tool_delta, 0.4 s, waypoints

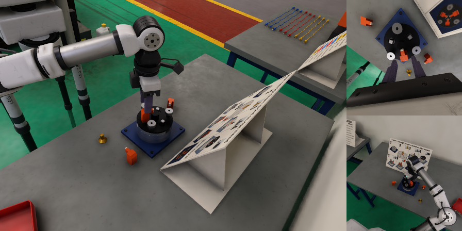R -28 476 514, 1 100 -1, 33 -1 -95, 38. Base. Camera 1467, 8 71 70, 99 -12 0

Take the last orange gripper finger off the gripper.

R500499531 B500500500
